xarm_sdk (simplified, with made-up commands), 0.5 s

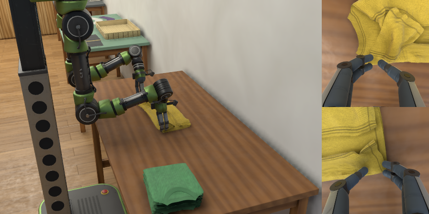R 429 -180 25, 5 0 -100, -4 -100 0, 32, tips 0 -25 146, 12 24 147, -12 24 147. L 415 150 57, 0 0 -100, 0 -100 0, 10, tips 0 14 145, 12 -13 146, -12 -13 146. Base. Camera -49 -1675 876, 27 86 -43, 95 -31 -3
right.set_servo_cartesian([428.5, -180.2, 24.8, -179.9, -2.9, -2.1])
right.set_gripper_position(215)
right.move_thumb(0.0, -25.3, 145.6)
right.move_index(11.5, 23.6, 146.6)
right.move_middle(-11.5, 23.8, 146.8)
left.set_servo_cartesian([415.1, 149.8, 57.1, 179.8, -0.1, -0.3])
left.set_gripper_position(68)
left.move_thumb(0.0, 14.1, 145.1)
left.move_index(11.5, -13.1, 146.1)
left.move_middle(-11.5, -13.2, 146.2)
base.move(0.0, 0.0, 0.0)

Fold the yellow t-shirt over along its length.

right.set_servo_cartesian([428.3, -180.6, 16.5, -179.9, -2.9, -2.1])
right.set_gripper_position(216)
right.move_thumb(0.0, -25.5, 145.6)
right.move_index(11.5, 23.6, 146.5)
right.move_middle(-11.5, 24.0, 146.8)
left.set_servo_cartesian([407.0, 156.5, 50.8, 179.8, 0.0, -0.2])
left.set_gripper_position(87)
left.move_thumb(0.0, 15.5, 145.6)
left.move_index(11.5, -14.2, 146.5)
left.move_middle(-11.5, -14.6, 146.6)
base.move(0.1, 0.2, 0.0)
